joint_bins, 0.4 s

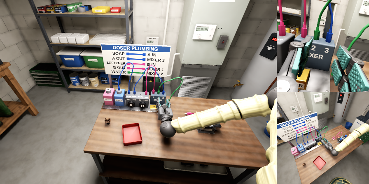R joints 89 54 52 122 -21 85 128, 756 -292 102, 97 -20 -9, -21 -97 -12, 49. Torso joints 730. Camera 134 -16 729, 76 -13 -63, -17 -98 0

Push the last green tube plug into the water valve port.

129 153 117 122 104 77 151 112 128
